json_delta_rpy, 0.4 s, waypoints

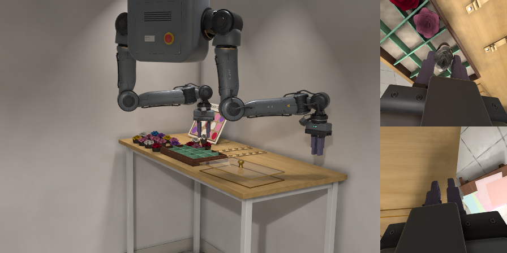R 201 -590 886, 0 0 -100, -28 -96 0, 16. L 273 -16 883, 0 0 -100, 30 -95 0, 32. Base. Camera -1684 -1130 1299, 84 51 -16, 52 -85 1

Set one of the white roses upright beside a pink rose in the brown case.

{"right": {"position": {"x": 0.0, "y": -0.1, "z": 0.1}, "rotation": {"roll": 0.0, "pitch": -0.1, "yaw": 0.0}}, "left": {"position": {"x": -0.4, "y": 0.1, "z": -5.1}, "grip": 0.31}, "base": {"forward": 0.0, "left": -0.1, "turn_left": 0.0}}
